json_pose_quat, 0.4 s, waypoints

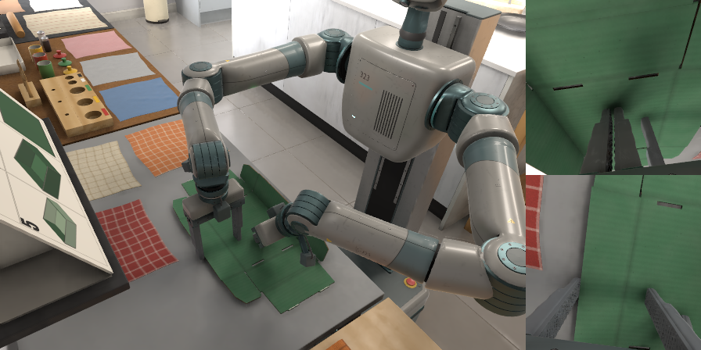R 647 10 797, -5 1 -100, -100 6 5, 91. L 552 51 799, -3 -59 -81, 100 -5 0, 4. Base. Camera 981 570 1549, -49 -60 -64, -79 61 4
{"right": {"position": [0.647, 0.010, 0.797], "rotation": [0.016, 0.686, -0.727, -0.020], "gripper": 0.091}, "left": {"position": [0.552, 0.051, 0.799], "rotation": [0.213, 0.691, 0.654, -0.223], "gripper": 0.004}, "base": [0.000, 0.000, 0.000]}

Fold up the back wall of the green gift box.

{"right": {"position": [0.641, 0.011, 0.814], "rotation": [0.051, 0.684, -0.726, -0.054], "gripper": 0.090}, "left": {"position": [0.553, 0.051, 0.785], "rotation": [0.208, 0.691, 0.657, -0.218], "gripper": 0.007}}
